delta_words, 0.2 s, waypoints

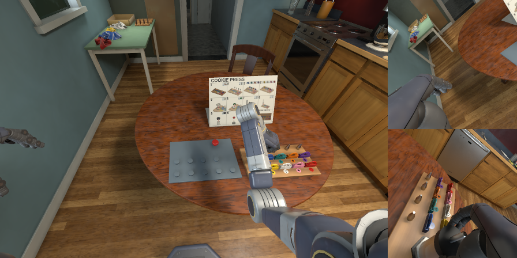R 314 573 417, 2 100 0, 98 -2 -18, 48, tips 15 14 125, 24 76 125, 5 77 125, -10 42 56, -22 42 51. L -390 310 179, 0 100 0, 8 0 -100, 96, tips 15 12 123, 21 -106 124, 4 -106 125, -13 -107 122, -28 -104 102. Base. Camera 1472, 0 73 68, 100 0 0

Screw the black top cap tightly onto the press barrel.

R left 1 up 1 near 1 cw 12 close 15t503536490i498482496m500481494r500500501l500500500 L right 0 tipaway 0 B500500500
